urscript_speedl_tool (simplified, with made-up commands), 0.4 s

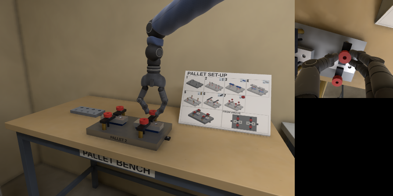R 28 275 796, 0 100 0, 98 0 -20, 28, tips 0 -26 176, 15 25 178, -15 24 178. Base. Camera 1239, 0 26 97, 100 -1 0

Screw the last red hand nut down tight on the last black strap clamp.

speedl(in_tool([0.002, 0.001, 0.003, 0.01, 0.00, 1.82]), a=5)
rq_move(233)
set_thumb([0.000, 0.000, 0.000])
set_index([0.000, 0.000, 0.000])
set_middle([0.000, 0.000, 0.000])
set_base([0.000, 0.000, 0.000])
